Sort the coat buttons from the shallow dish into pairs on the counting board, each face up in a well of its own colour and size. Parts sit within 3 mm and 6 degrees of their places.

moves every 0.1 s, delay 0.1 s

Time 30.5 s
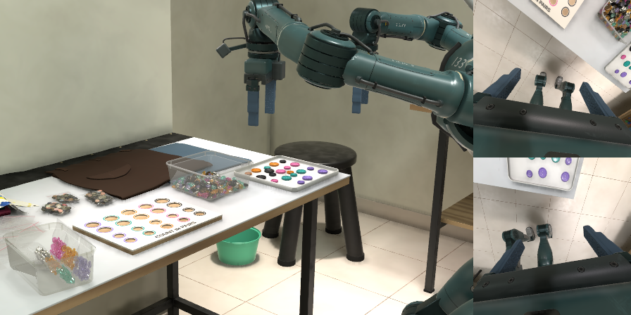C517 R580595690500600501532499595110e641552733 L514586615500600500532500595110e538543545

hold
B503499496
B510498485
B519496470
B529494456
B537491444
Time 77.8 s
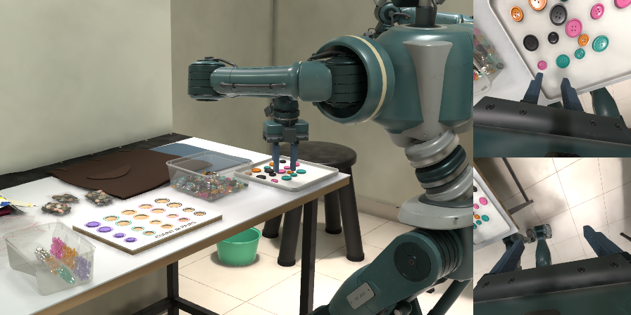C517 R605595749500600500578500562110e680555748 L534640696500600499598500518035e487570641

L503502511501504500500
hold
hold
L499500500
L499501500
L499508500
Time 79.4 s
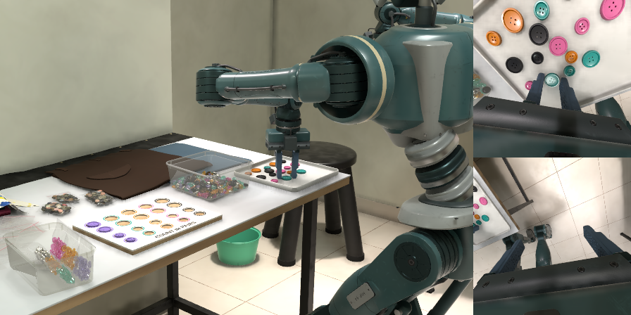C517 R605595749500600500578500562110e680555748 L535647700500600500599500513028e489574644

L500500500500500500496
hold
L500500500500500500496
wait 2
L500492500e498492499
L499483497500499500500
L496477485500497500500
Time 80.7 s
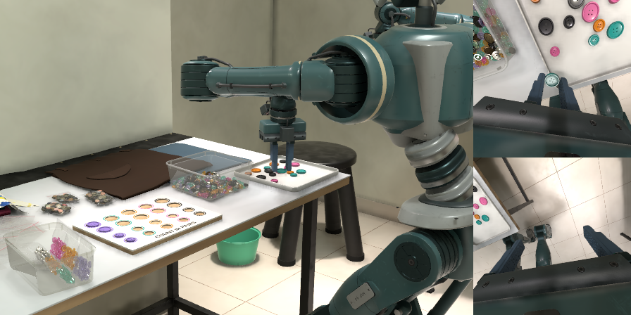C517 R605595749500600500578500562110e680555748 L528636678500600500595500530027e480567622

L472501450500488500500e493495436
L469501452500489500500
L466500455500489500500
L465500455499488500500
L464500455499488500500
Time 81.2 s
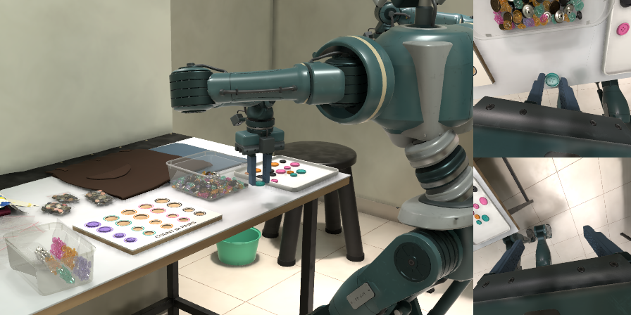C517 R605595749500600500578500562110e680555748 L509636650500600500586500551027e481566585

L463500456499489500500
L460500459500489500500
L457500464500488500500
L451500472500488500500
L447500480499489501500
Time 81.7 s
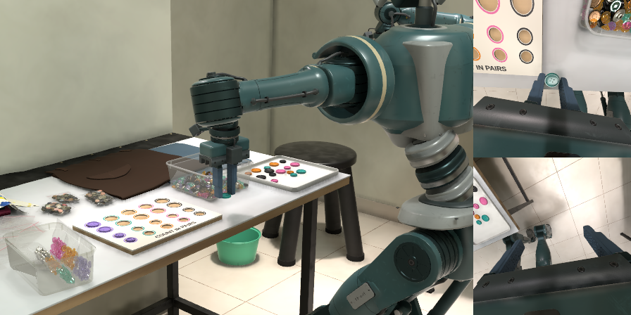C517 R605595748500600500578500562110e680555748 L489636632501600500574499567027e493565559

L444500485499489501500
L444500489500488501500
L443500491500488500500
L443500491500489500500
L443500491500489501500
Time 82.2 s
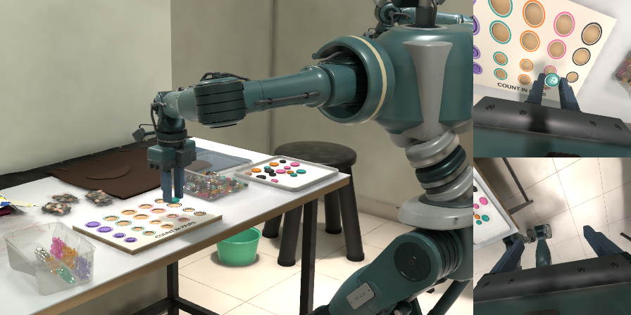C517 R605595749500600500578500562110e680555748 L459636625501600500559500581027e492564560

L444502491500488501500
L447504492500488501500e487499520
L453507493500489501500e487499522
L465506495500491501500e489499518
L477505497500494501500
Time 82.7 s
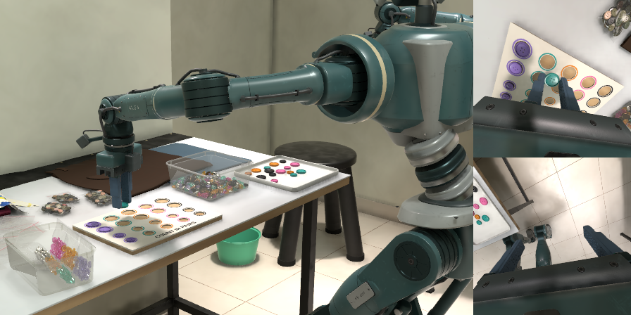C517 R605595749500600500578500562110e680555748 L434639621501600500541500591027e486565571

L488502498500497501500
L496501499
hold
hold
L500508501
L500516501
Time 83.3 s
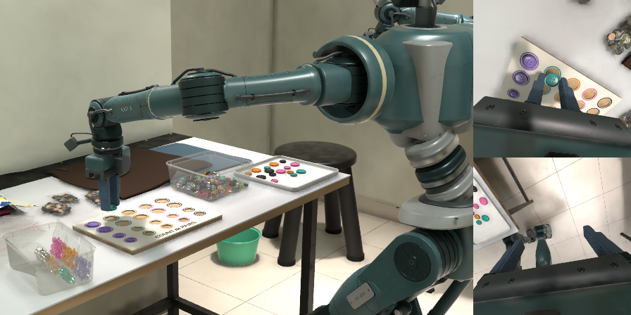C517 R605595749500600500578500562110e680555748 L431639620500600500539500592027e485565573

L500517500
L500511500500499500510
L500505500500499500508
L500502500500500500500
hold
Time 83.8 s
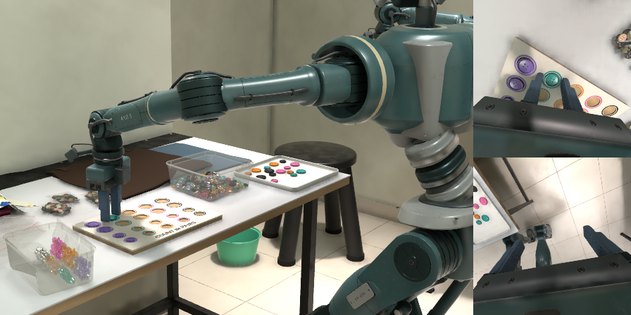C517 R605595749500600500578500562110e680555748 L431646621500600500538500592035e485566574

hold
hold
L500492500
L503484501
L514478503500499500500
L528479504500498500500
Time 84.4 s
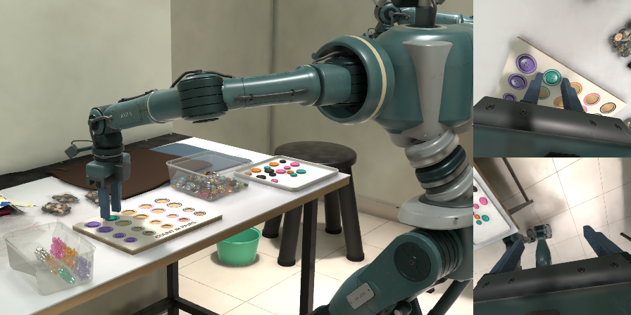C517 R605595749500600500578500562110e680555748 L432641621500600500539500592035e486565571

L541486507500497500500
L550495508500496499500
L555500509500496499500
L556501509500496500500
L555501509500496500500
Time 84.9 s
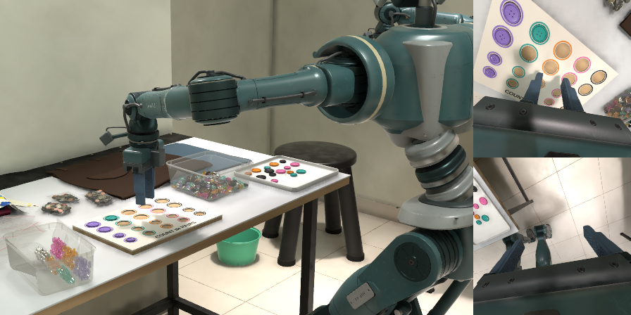C517 R605595749500600500578500562110e680555748 L459637626499600500532500595035e492564560

L555500509500496499500
L555500510500496499500
L554501511500497499500
L553501515500497499500
L551500520500496499500
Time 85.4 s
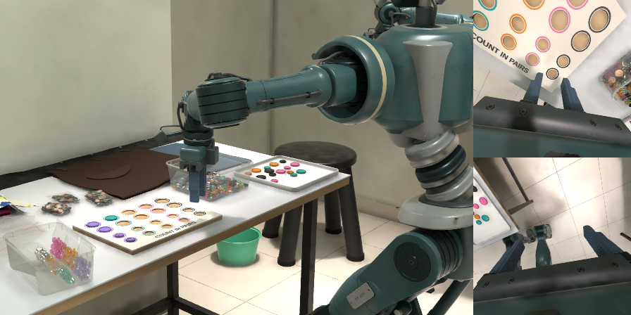C517 R605595749500600500578500562110e680555748 L485637631499600500526500596035e493565559

L547500527500496499500e479501530
L542500534500496499500e475501544
L538500540500496499500e473499555
L535500542500496499500e477502561
L534500543500496500500e481502564
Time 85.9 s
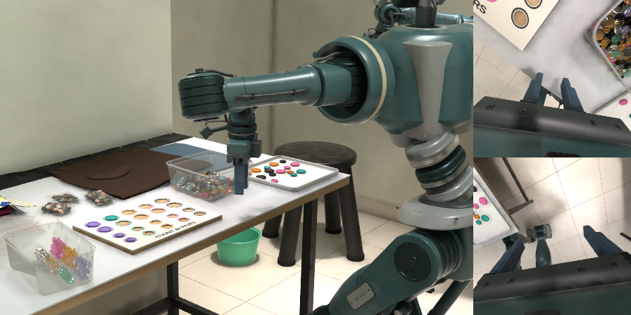C517 R605595749500600500578500562110e680555748 L508637648500600500520500598035e481565583

L534500543500496500500
L533500544500496500500
L532500545500496499500
L530500547501496499500
L528500547501496500500e511502560
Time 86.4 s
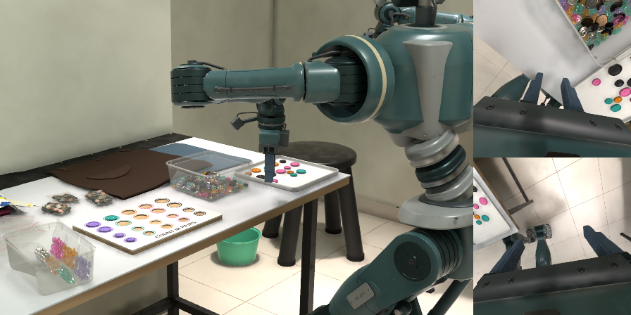C517 R605595749500600500578500562110e680555748 L525637671500600499512501599035e479568618

L526500549500496500500
L524500550500497500500
L524503550501497500500
L523505549501496500500
L521507546501496500500e525507539
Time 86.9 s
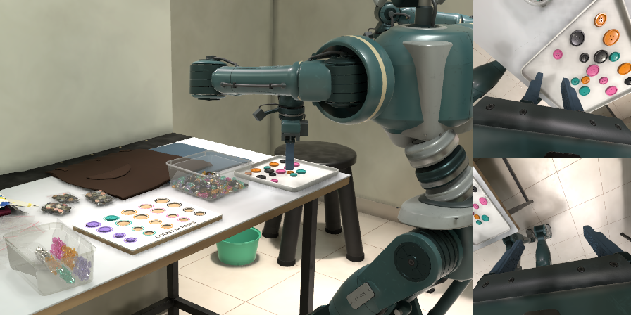C517 R605595749500600500578500562110e680555748 L539638698500600499505501600035e490571646

L518508541501497500500e525505534
L513507531501497500500e520503525
L508505521
L504503511
hold
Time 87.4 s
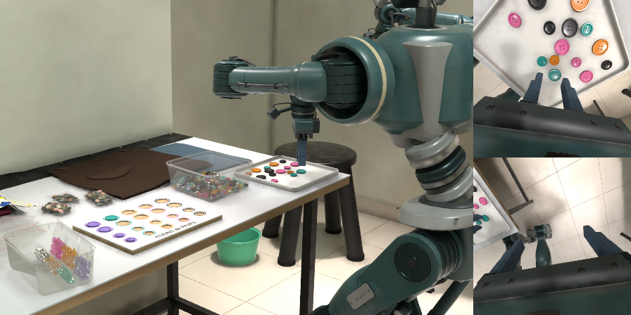C517 R605595749500600500578500562110e679555748 L546641715500600500500500600035e499572658

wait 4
L499500500
hold
hold
hold
L499508499
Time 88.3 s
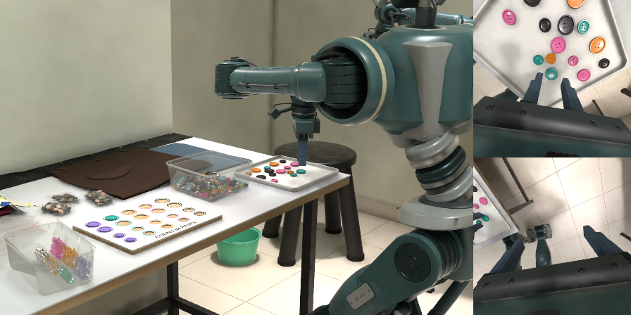C517 R605595749500600500578500562110e679555748 L546641715500600500500500600035e499573658

L499515499
L500516500
L501511501
L501506500
hold
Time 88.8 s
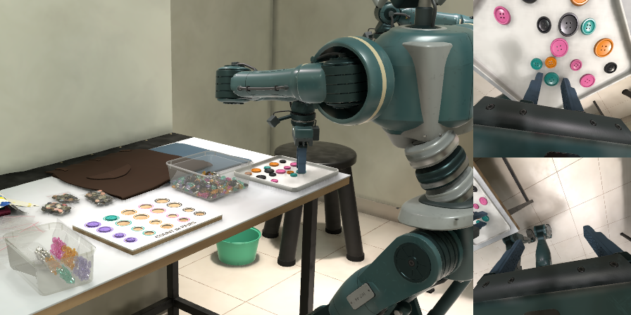C517 R605595749500600500578500562110e679555748 L546647715500600500500500600035e500576658

L500500500
L500500500500499500496
hold
L500500500500500500496
L500499500500500500496
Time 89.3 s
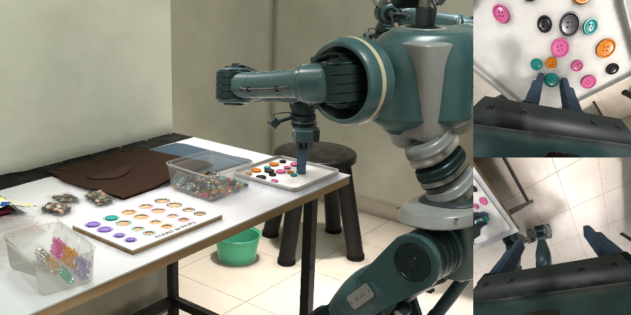C517 R605595749500600500578500562110e679555748 L546647715500600500500500600030e500576658

hold
L500500500500500500496
hold
L500500500500500500496
L500500500
L500500500500500500505
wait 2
L500492499
L498483497
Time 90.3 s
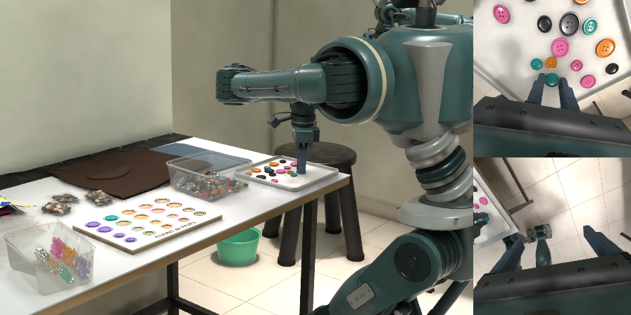C517 R605595749500600500578500562110e679555748 L546647715500600500500500600027e500576658

L493477487500502500500
L488477474500503500500
L482484460499503500500e475487469
L478492452499503500500e472491459
L476498448499504500500e473495453
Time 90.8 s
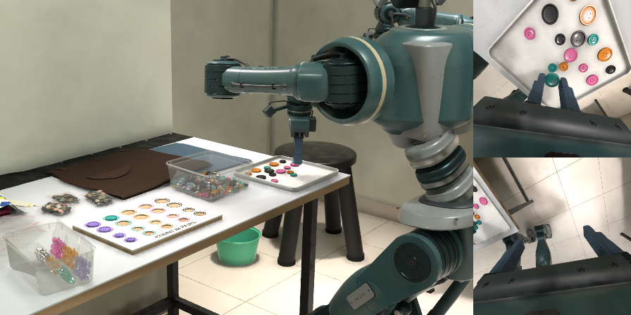C517 R605595749500600500578500562110e680555748 L540637702500600500503500600027e489570644

L476500447500504500500e476495449
L475501448500504500500e479495445
L474500449499504500500e484495444
L472501451499504500500e488495440
L469500452499504500500
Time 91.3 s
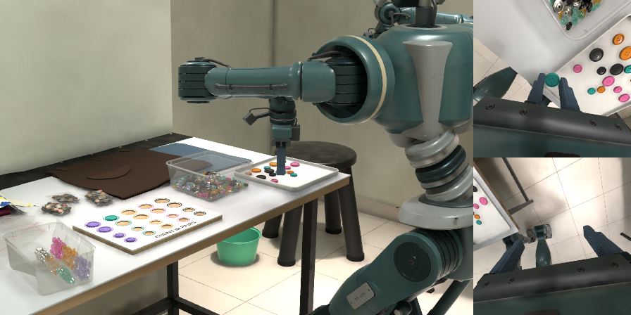C517 R605595749500600500578500562110e680555748 L527637674500600500511500599027e479567614

L467500453499504500500
L466500455500504500500
L465500455500504500500
L464500455499504500500
L463500457499504500500
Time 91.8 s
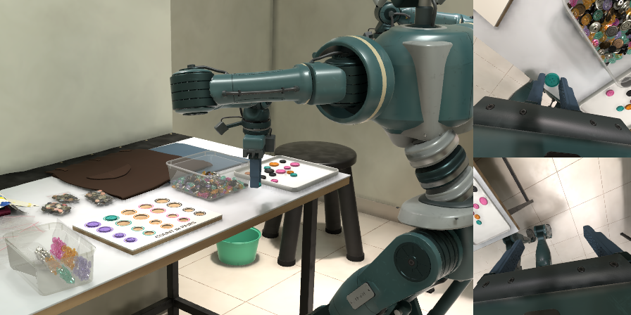C517 R605595749500600500578500562110e680555748 L509636650500600501518499598027e483565578

L461501459500504501500
L457501464500504501500
L452500469500505501500
L448500475500505500500
L446500479500504500500
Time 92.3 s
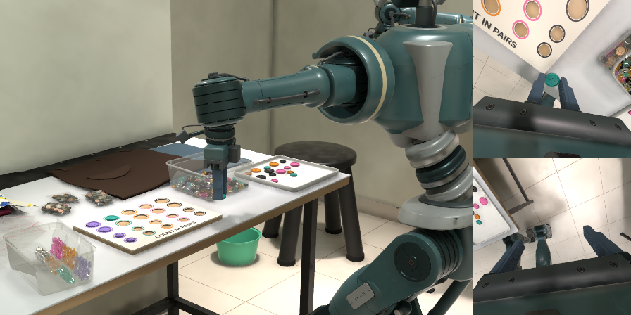C517 R605595749500600500578500562110e680555748 L486637630500600500526500597027e495564557

L446500481499504500500
L446500482499504501500
L446500483500505501500
L446501483500505501500
L450504484500504501500
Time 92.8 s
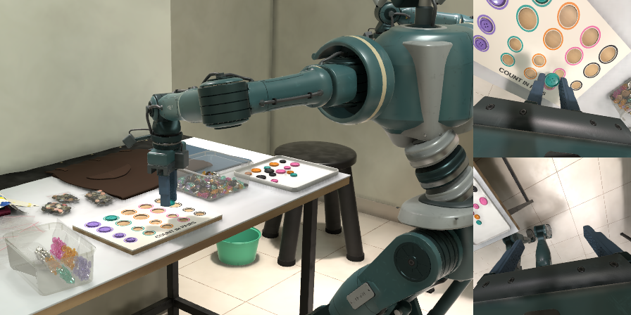C517 R605595749500600500578500562110e680555748 L455637619501600500534500594027e494564558

L455506486500504501500
L466506489500503501500
L477504493500502501500
L489502497
L497501499500501500500
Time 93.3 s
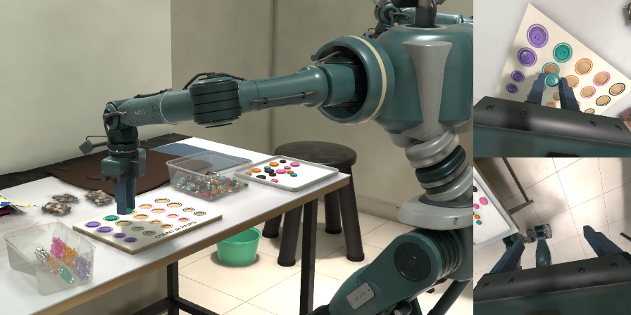C517 R605595749500600500578500562110e680555748 L439639614500600500538500592027e491565563

hold
L500500500
L500501500
L500508500
L500515500
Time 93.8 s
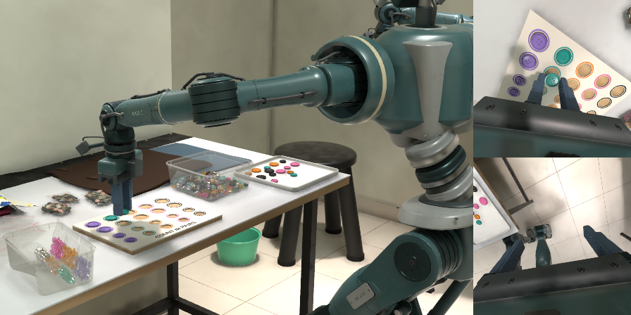C517 R605595749500600500578500562110e680555748 L439642614500600500539500592027e490565563

L500515500
L500511500500500500510
L500506500500500500508
hold
hold
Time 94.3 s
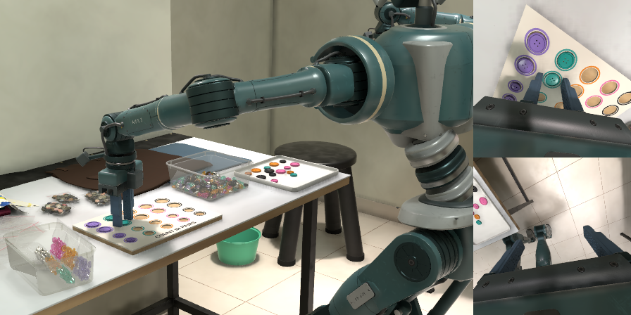C517 R605595749500600500578500562110e680555748 L439646614500600500539500592035e490566564

L500500500
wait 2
L501492500
L503484501
L513479504500501500500
L526480508500503500492
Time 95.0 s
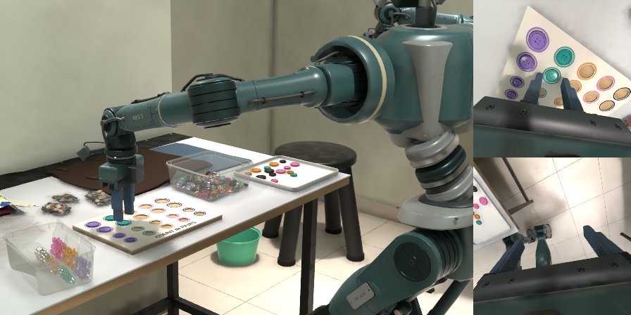C517 R605595749500600500578500562110e680555748 L441640614500600500539500592035e491565562

L539486513500504500500
L547494516500505500500
L551500516500505500500
L551501516500505500500
L552500517500505499500
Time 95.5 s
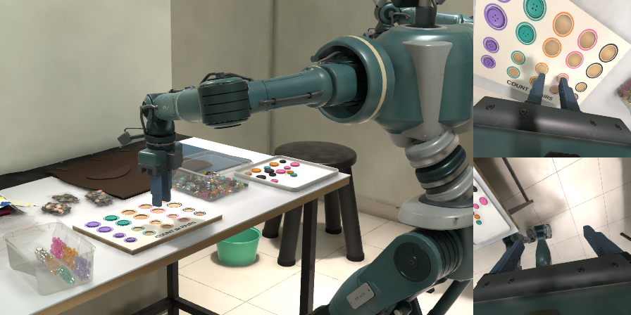C517 R605595749500600500578500562110e680555748 L468637623499600500548500588027e496564556

L551500518500505499500
L551500518500505499500
L551501519500505499500
L548500523500505499500
L545500528500505500500
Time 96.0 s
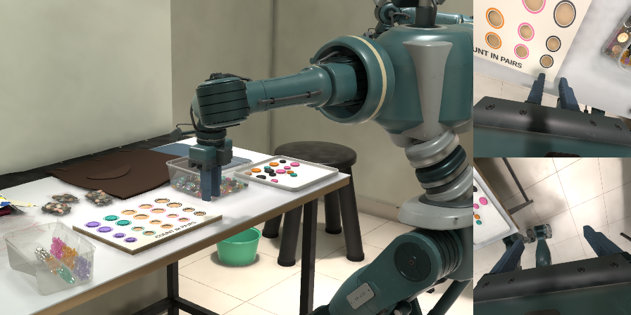C517 R605595749500600500578500562110e680555748 L492636633500600500555500583027e493565560

L541500534500505500500e475505540
L538500538500505499500
L534500541500505500500
L534501541500505499500
L533500542500504500500
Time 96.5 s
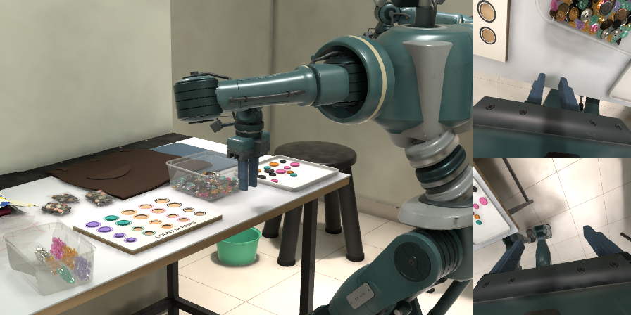C517 R605595749500600500578500562110e680555748 L512637653500600500562500578027e481569586

L533500543500504500500
L531500544500505500500
L530500544500505499500e503504563
L527500546500505499500e507502559
L524500548501505500500e512503556
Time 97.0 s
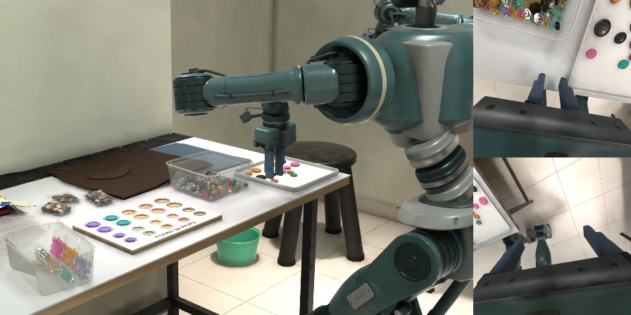C517 R605595749500600500578500562110e679555748 L529637679500600499569501572027e480572620

L522503549501505500500e517505554
L520506549501505500500e519505549
L518507546501505500500
L516507541500505500500
L512506531500504500500
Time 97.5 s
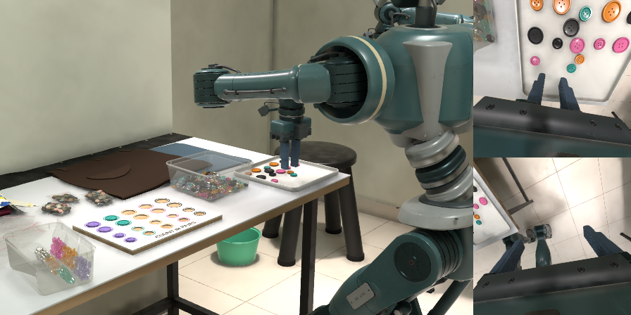C517 R605595749500600500578500562110e679555748 L538639701500600499575501566027e490575645

L507505520501503500500
L503503510
hold
hold
hold
L500508500
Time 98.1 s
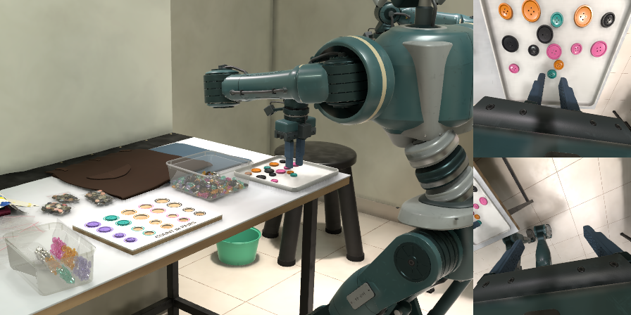C517 R605595749500600500578500562110e680555748 L540641707500600500577500564027e493576650

L500515500
L500516500
L500511500
L500505500
L500502500
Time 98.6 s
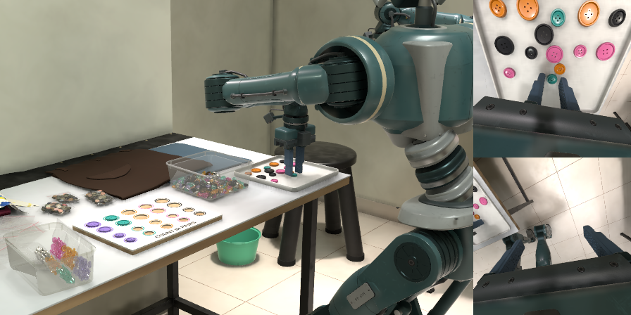C517 R605595749500600500578500562110e680555748 L540647707500600500577500564027e494579649

hold
L500500500500500500496
hold
L500500500500500500496
L500500500500500500496
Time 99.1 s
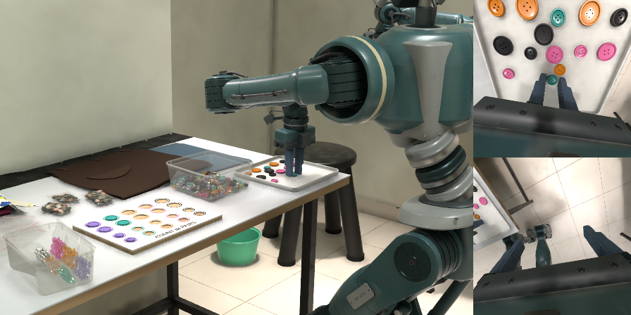C517 R605595749500600500578500562110e680555748 L540647707500600500577500564020e494579649

L500500500500500500496
hold
L500500500500500500496
hold
L500500500500500500505
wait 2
L500492500
L499483497
L494477486500499500500
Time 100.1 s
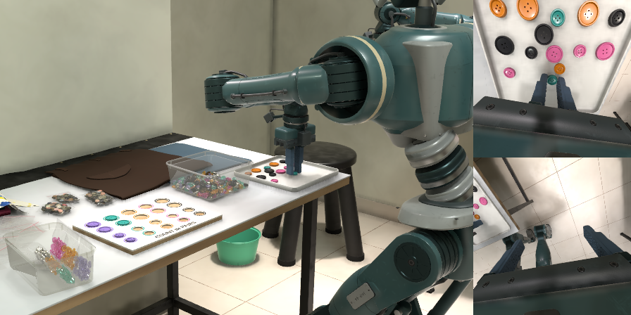C517 R605595749500600500578500562110e680555748 L540644706500600500577500564019e493578649

L489477473500498500500e483484478
L484484460499497500500
L481492451499496499500
L479498448499495499500
L478500448500495500500
